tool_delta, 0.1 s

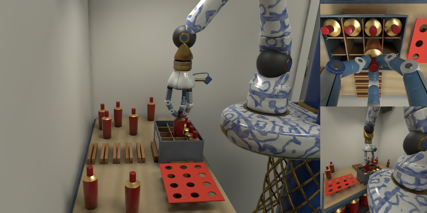R 80 302 880, 1 100 0, -38 1 -92, 10, tips 0 -13 146, 12 6 146, -11 6 146. Base. Camera 485, 1 31 95, 100 -4 0

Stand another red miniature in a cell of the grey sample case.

R499500539500500500490t500512494i485492491m515491490 B500500500
